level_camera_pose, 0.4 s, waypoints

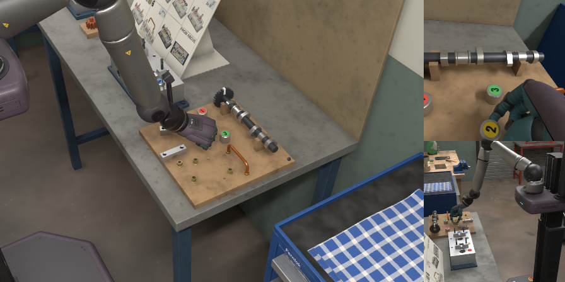R 0 946 1015, 1 91 40, 100 0 -1, 13, tips 15 27 124, 16 66 125, 6 44 71, -10 40 63, -21 39 57. Base. Camera 971, 2 69 73, 100 -3 0
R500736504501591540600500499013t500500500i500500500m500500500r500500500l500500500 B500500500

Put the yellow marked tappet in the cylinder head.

R500731504500591540600500498000t501518495i502482495m500500496r500500496l500500497
